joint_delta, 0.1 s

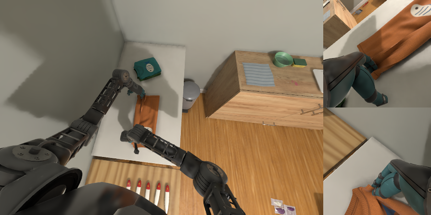R joints 34 -8 -94 77 47 -57 -26, 195 237 32, 6 -14 -99, -37 92 -15, 0, tips 14 39 125, 22 51 126, 4 51 125, -13 47 121. L joints 10 24 1 77 41 -83 -75, 472 392 28, -12 29 -95, -36 88 32, 75, tips 15 -5 124, 21 -95 123, 4 -94 123, -12 -89 122. Torso joints 496. Base. Camera 209 27 834, 32 17 -93, 47 -88 0

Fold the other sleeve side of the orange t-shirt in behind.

R500503500505499498503500t505536482i496479489m501490494r500501500 L496498498494498505499505t500500500i501494500m499497502r500500500 B500500500
